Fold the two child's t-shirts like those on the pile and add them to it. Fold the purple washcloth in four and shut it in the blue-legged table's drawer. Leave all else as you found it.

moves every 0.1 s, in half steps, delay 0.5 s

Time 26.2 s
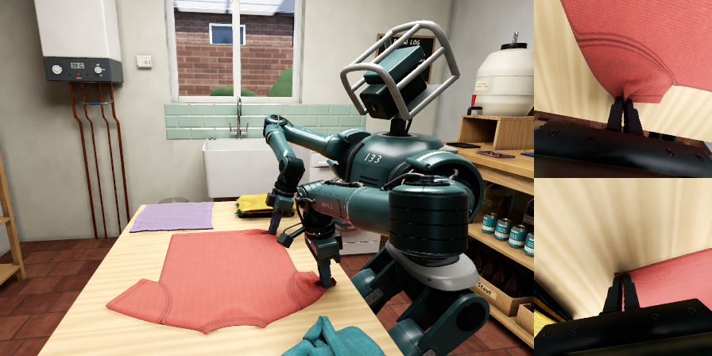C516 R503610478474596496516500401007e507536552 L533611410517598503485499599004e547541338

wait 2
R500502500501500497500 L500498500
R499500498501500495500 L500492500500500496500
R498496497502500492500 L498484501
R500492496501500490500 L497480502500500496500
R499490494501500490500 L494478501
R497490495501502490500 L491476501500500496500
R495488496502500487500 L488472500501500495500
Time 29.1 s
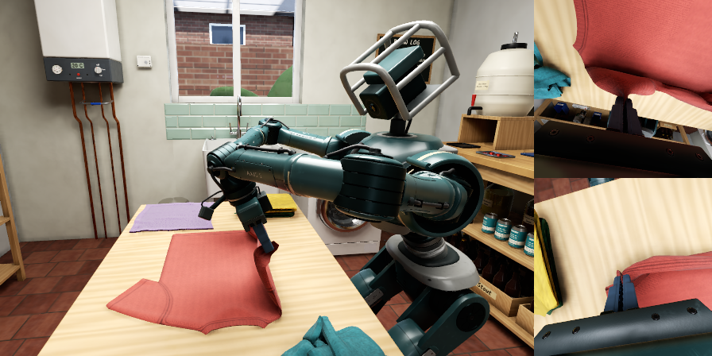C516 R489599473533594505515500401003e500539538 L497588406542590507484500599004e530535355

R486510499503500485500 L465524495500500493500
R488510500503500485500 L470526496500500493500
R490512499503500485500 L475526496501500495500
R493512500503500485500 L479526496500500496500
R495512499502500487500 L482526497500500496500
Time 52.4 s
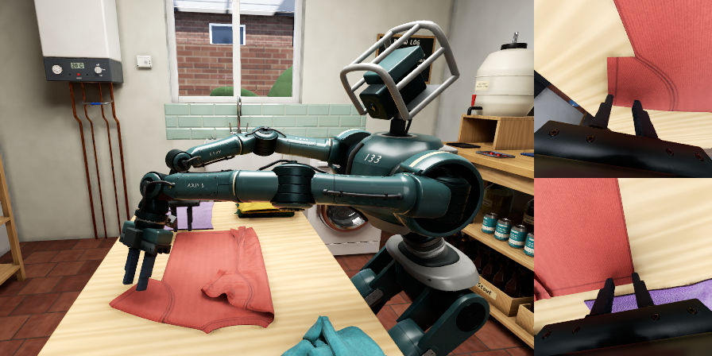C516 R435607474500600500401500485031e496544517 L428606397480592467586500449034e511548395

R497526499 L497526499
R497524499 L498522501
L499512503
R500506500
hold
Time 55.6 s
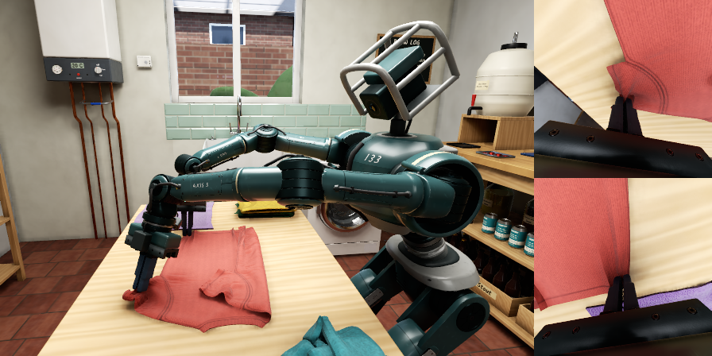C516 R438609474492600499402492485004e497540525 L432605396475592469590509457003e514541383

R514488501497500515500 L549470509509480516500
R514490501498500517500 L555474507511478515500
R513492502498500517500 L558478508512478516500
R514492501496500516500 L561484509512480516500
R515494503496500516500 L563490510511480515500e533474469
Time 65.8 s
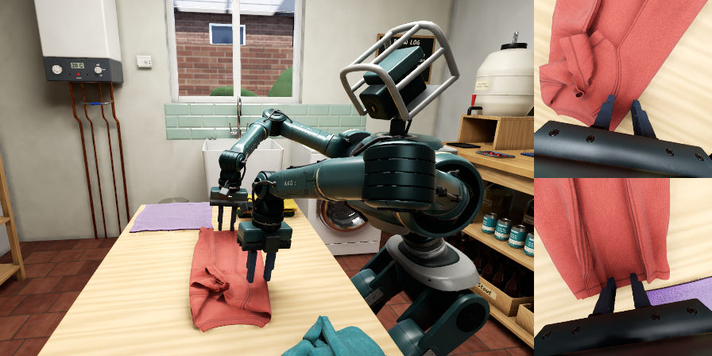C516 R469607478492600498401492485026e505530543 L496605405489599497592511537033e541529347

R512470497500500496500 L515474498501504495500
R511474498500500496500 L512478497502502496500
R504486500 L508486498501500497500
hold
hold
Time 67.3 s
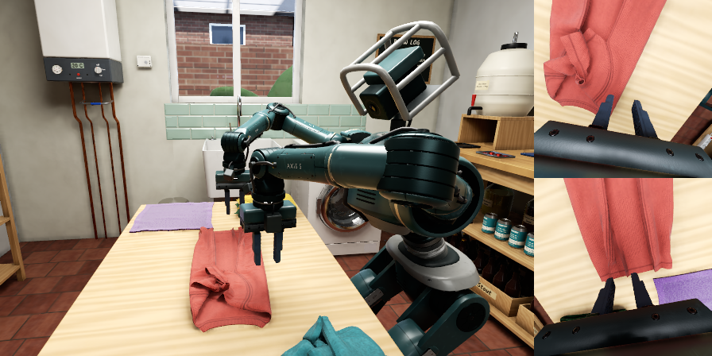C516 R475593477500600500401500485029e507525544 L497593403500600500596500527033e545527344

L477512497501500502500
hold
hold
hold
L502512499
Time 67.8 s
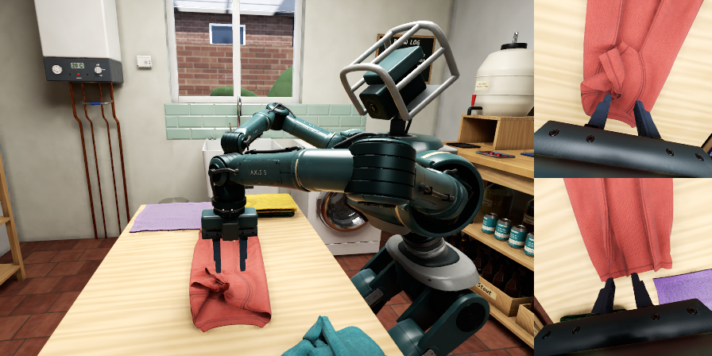C516 R475593477500600500401500485029e507525544 L478597399501600500599499515040e535531352

L502524499500500500497
L503536498
L502538496500500500497
L505536497e497508499
L503528498
L502516499
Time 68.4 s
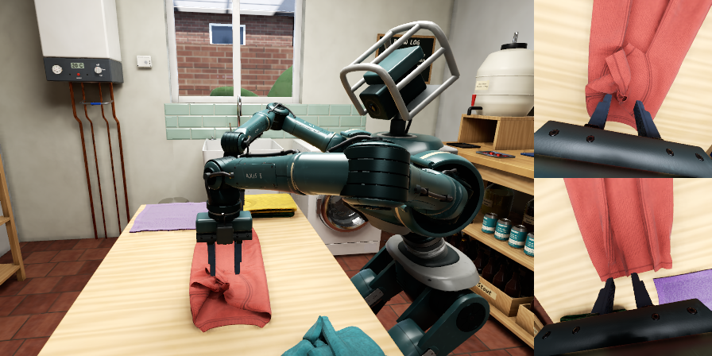C516 R475593477500600500401500485029e507525544 L477599399500600500599500515040e534532352

hold
hold
L500500500500500500491
hold
hold
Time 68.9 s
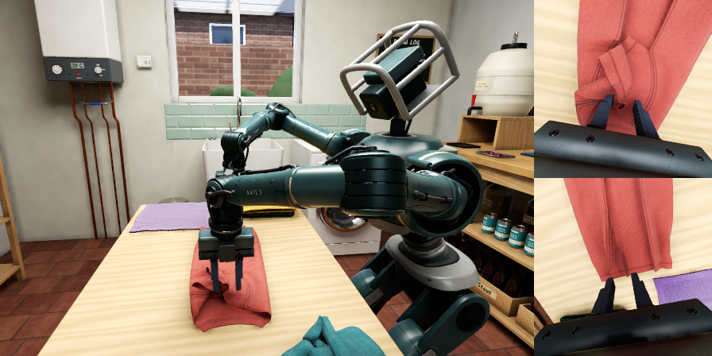C516 R475593477500600500401500485029e507525544 L478608398500600500599500515036e533535351

hold
hold
hold
hold
hold
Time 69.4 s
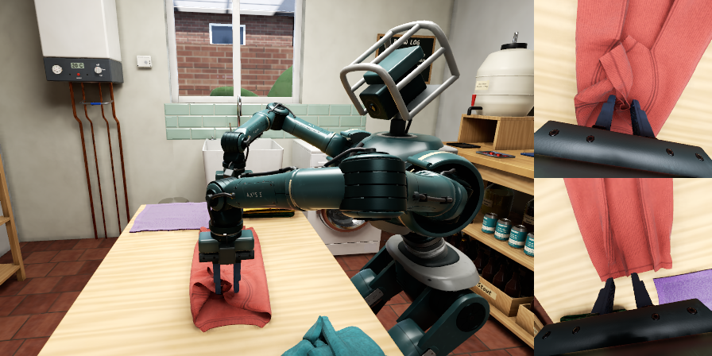C516 R475593477500600500401500485029e507525544 L478608398500600500599500515028e533535351

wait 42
L500500500500500500490
hold
hold
hold
L500500500500500500491
hold
hold
L500500500500500500503
L500500500500500500495
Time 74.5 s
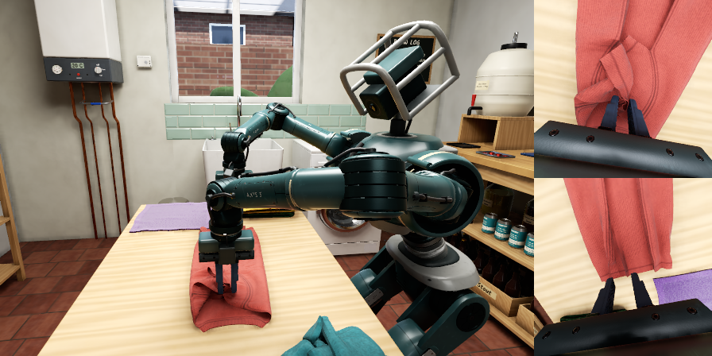C516 R475593477500600500401500485029e507525544 L478608398500600500599500515018e533535351

L500500500500500500495
hold
hold
hold
hold
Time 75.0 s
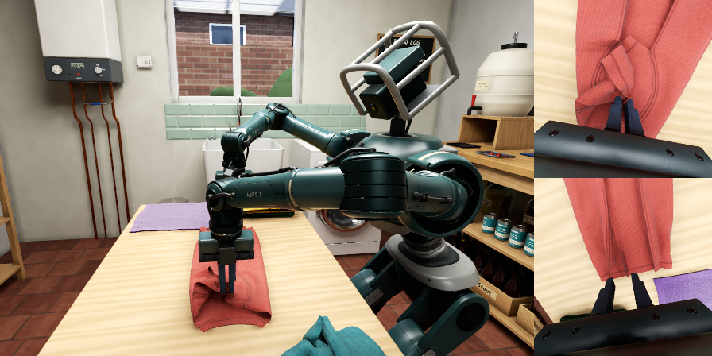C516 R475593477500600500401500485029e507525544 L478608398500600500599500515010e533535351

L500500500500500500490
hold
hold
hold
hold
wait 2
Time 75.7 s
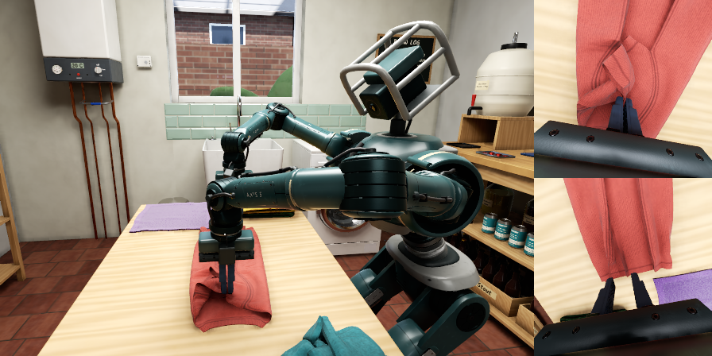C516 R475593477500600500401500485029e507525544 L478608398500600500599500515003e533535351

hold
L503482498499500505500
L507462496499500510500
L511452496497500515500
L516458495498500520500
L522474494497500523500
L529494495496500525500
L534506499494500526500
L538510501494500526500e535496477
L533518502495500524500
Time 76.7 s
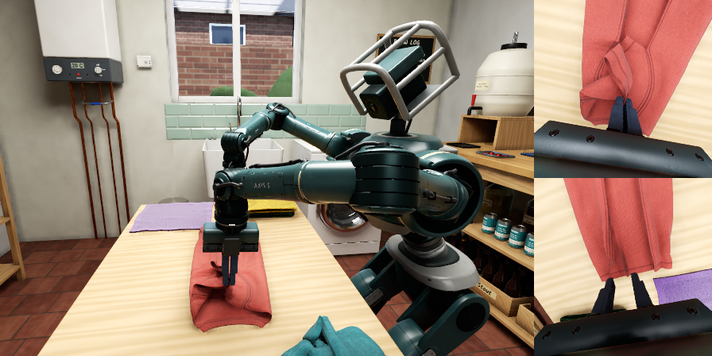C516 R475593477500600500401500485029e507525544 L480601397491600499598509515003e539531347

L527524503493500520500
L521524504493498516500
L514522504495498512500
L508514502498500508500
hold
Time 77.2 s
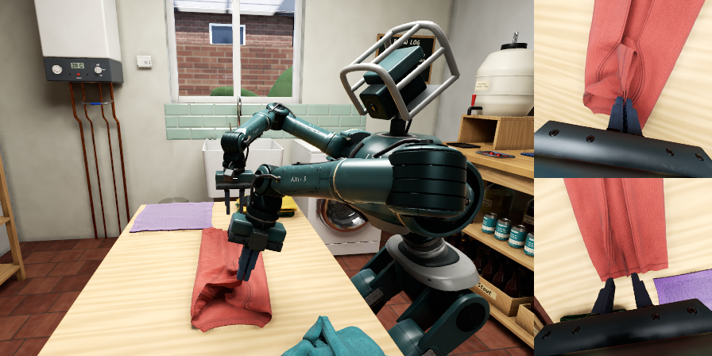C516 R475593477500600500401500485029e507525544 L488600397468595494594533514003e549530340

hold
hold
hold
hold
hold
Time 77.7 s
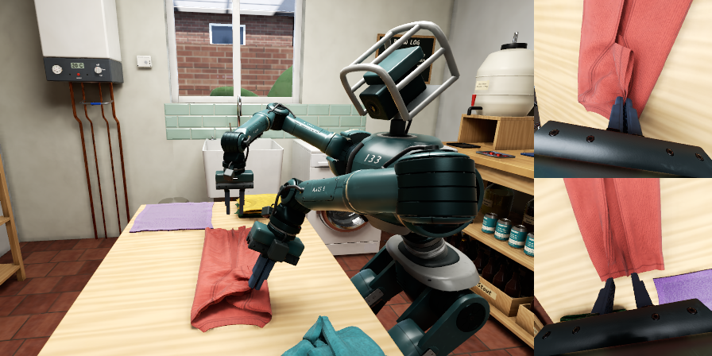C516 R475593477500600500401500485029e507525544 L492605397457590490589544513003e549532340

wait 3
L493498504
L486496508
L481496511
L481498511
L483498510
L487496510500500500510
L494498506501500497506
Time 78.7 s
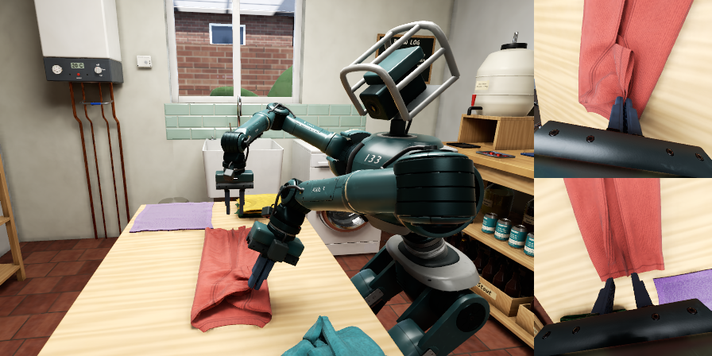C516 R475593477500600500401500485029e507525544 L491605398457590490589544513003e548532340

L501502502500500493512
L505504501501500490500
L510506501503500489510
L514506501504500486500
L522506501504500484503
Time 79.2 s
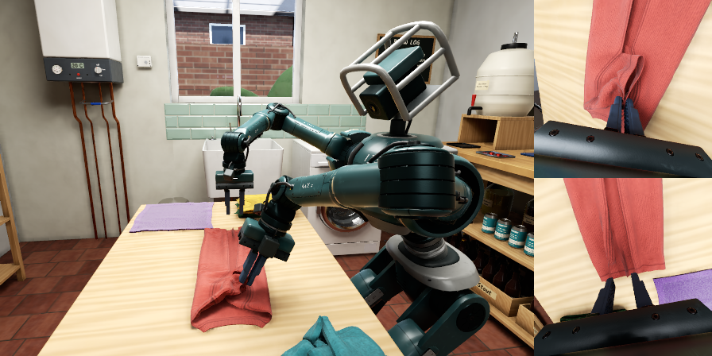C516 R475593477500600500401500485029e507525544 L487604401458590490589543513012e544531343

L533504504504500479500e503494498
L540504505505500476500e505494497
L537502504506500478500e505498497
L531500501506500478504
L521490497503500482500
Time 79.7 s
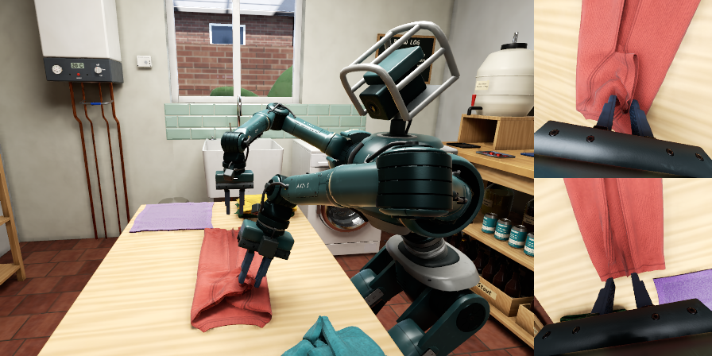C516 R475593477500600500401500485029e507525544 L490606401469595493594532514028e544531343

L516480495504500486500
L510468494503500489500
L509460492501500490503
L507458492501500490500
L504458491502500492500
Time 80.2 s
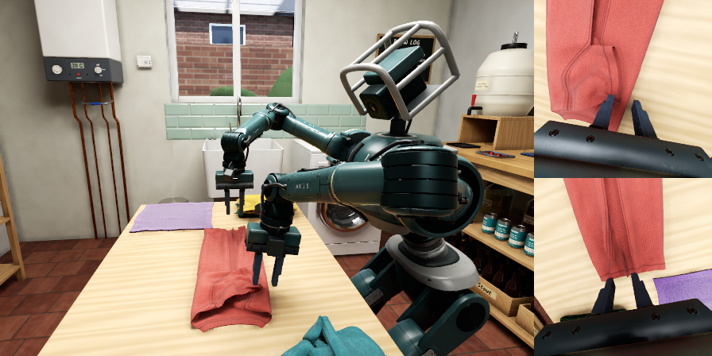C516 R475593477500600500401500485029e507525544 L499605402488599497598512515032e545531343

L502464492501500495500
L501470495501500495500
L501482497
hold
hold
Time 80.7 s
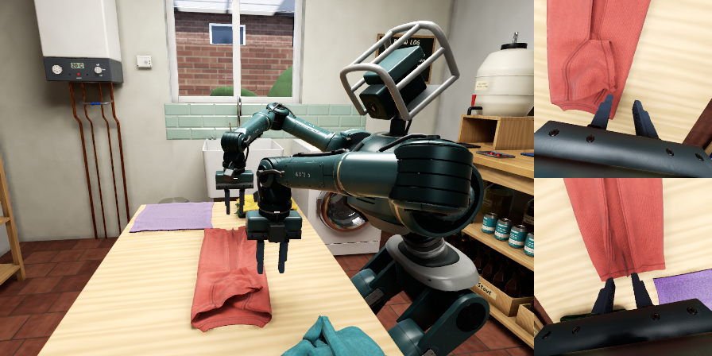C516 R475593477500600500401500485029e507525544 L501595400497600500599503515035e548529341

hold
R501500502499504503500 L490500506500504500500
R504500502498510504503 L480500514500508500500e480490518
R505500504498512504500 L474500519500512500500
R503500505498514504500 L471500521500514500500
R504500502496516505500 L467500523500518500500
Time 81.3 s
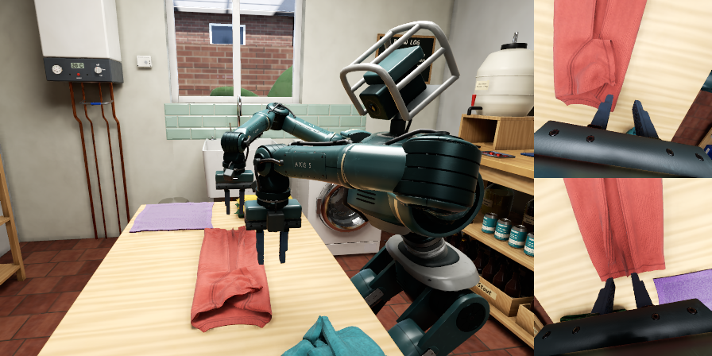C516 R475593477500600500401500485029e507525544 L501591399500600500599500515035e549528341

R504500502495518507500 L465500527500520500503
R505502504495520507500 L462500531500520500500
R506502503495522507500e511488512 L459500533500520500500
R506502503495522507500 L457500534500522500500
R507502505495524507503 L457500537499524503500
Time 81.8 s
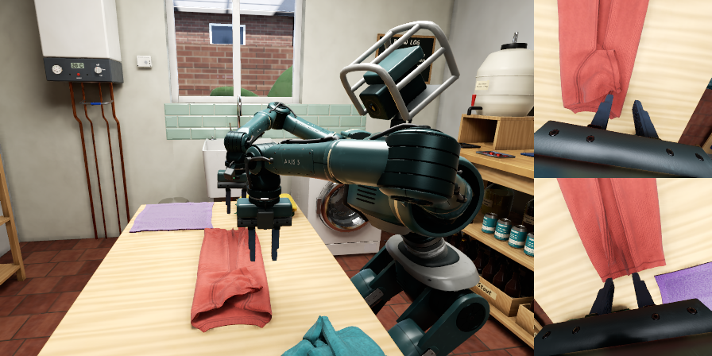C516 R476593478497600498400496495032e509524547 L495591403500600500600500505035e542526347

R507502505493524508500 L456500539499526503500
R506502503493526508500 L457500541500528500500e465500548
R506502503493528508500 L458500543500528500500
R506502503493528508500 L458500547501528502500
R506502503493528511500 L462500550501530502500
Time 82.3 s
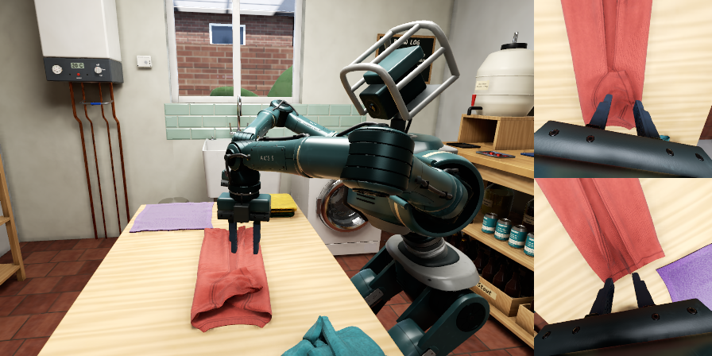C516 R477594479489599495402489515032e512522550 L485591412501600500599499485038e532527356

R506504503493530511504 L465500551500530500503
R508504502493530511500e509486499 L469500550498530501500
R507504500493530508500 L473500553499532503500
R507504500492530509500 L477500552499532503500e480504553
R505506501492530509500 L480504553499530503500e483504551
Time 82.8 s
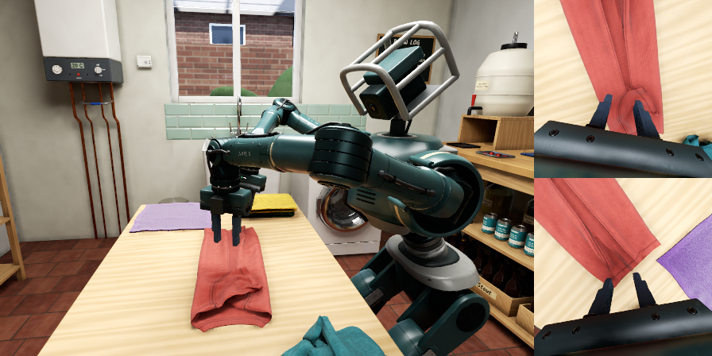C516 R479594480479597493410483540035e514520553 L473591423500600500592500460038e523529370

R505506501489530509500 L481506555499530503500e485510550
R504506500486528508500 L483508554499530503500e486512552
R504506500485526506500 L483512551499530503500
R506508499485526506500 L484514553499528503500
R506510499485526506500 L483516551499528503500
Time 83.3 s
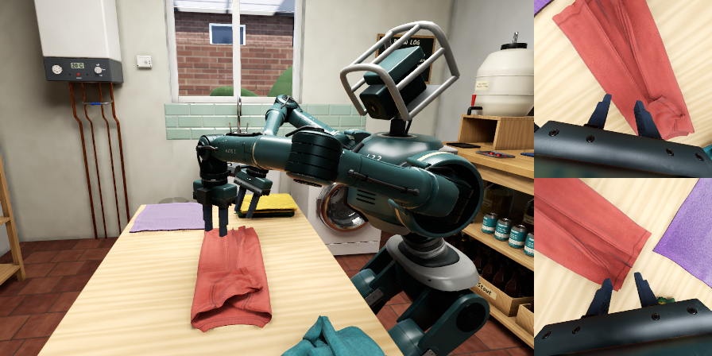C516 R481596480467594494427478564039e516517552 L465591437500600499576500435041e516531384

R506510499487524505500e497500499 L484518548498528504500
R503508498487524505500 L488516546498526504500
R503508498488522507500 L489516545499524503500
R503510498490522506500 L488518544499522503500
R503508498489520504500 L489518541499522503500
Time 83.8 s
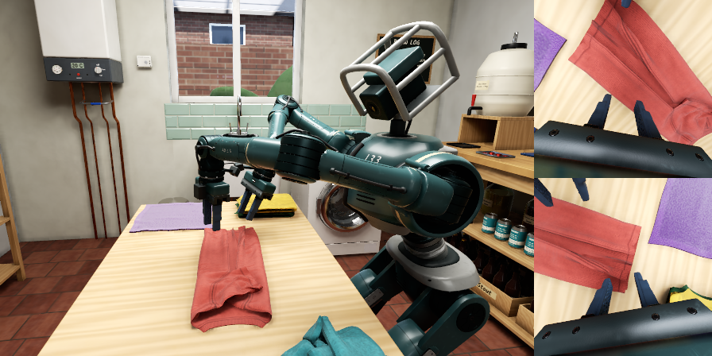C516 R482597480459591492447483583039e516519554 L461594452498600499556501417041e513536399

R503508498489518504500 L492516537499520503500
R503508498491518505500 L492514535499518503500
R502506496493516504500 L494514534498518501500
R501506497493514504500e495500491 L494512529500516500500
R501506497493512504500 L496512525501514502500
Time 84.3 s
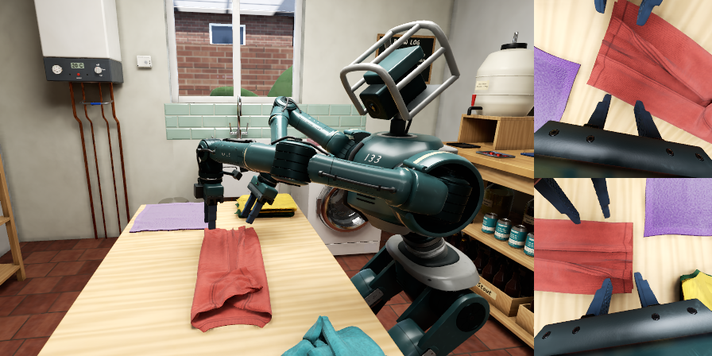C516 R483600480452587491465490593039e515519553 L458598463495600499537500407041e512540409

R501504497495510503500 L498510520499510503500
L498504513498506501500
L500502504500502500500
L500500500
hold
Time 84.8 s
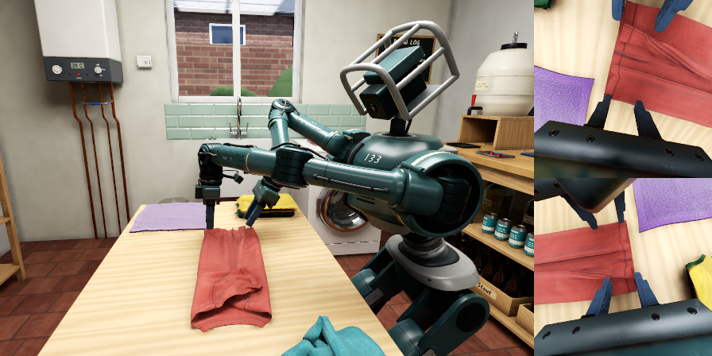C516 R484602479447584492481498598039e512521551 L456603473494600499519500402041e513545422

R500502500 L500500500
R500506500 L500506500
R500512500 L499512498
R497518499 L499520498e500502500
R497522499 L501524497
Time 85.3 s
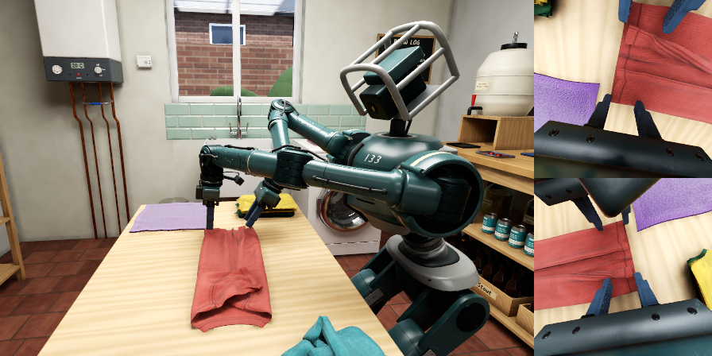C516 R484602479446584492485499599039e512522551 L456604475493600499515500401041e514546424

R497524499 L501524497
R497524499 L500522496
R499520498 L501520497
R499514498 L499514498
L499508498
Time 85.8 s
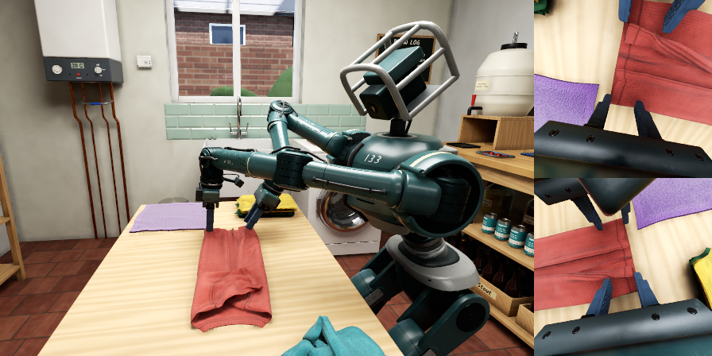C516 R484604479446584492485499599039e511523550 L455606474493600499516500401041e514547423

R499508498499500498500
hold
hold
hold
R501506497499500498491 L500504496500500500492
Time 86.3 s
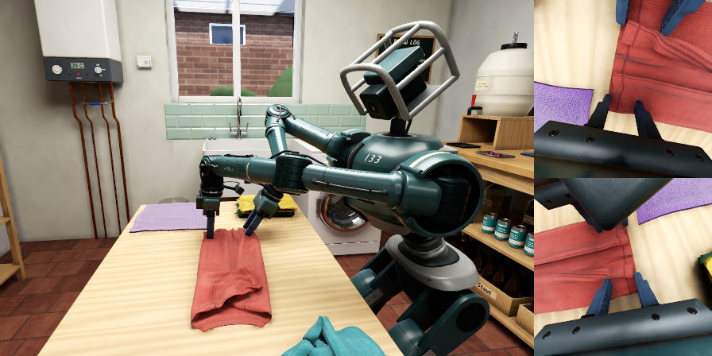C516 R483609479446584492485499599039e509526549 L456611474493600499515500401041e513549423

R501504495499500498490 L501504495500500500490
R500504493 L500504493500500500490
R500506493499500498490 L501504495499500498490
R500506493499500498490 L500504493499500498490
R501504495500500500494e497494490 L500506493500500500494
R501506495 L500504493
R500506493501498497495 L500504493500500500493
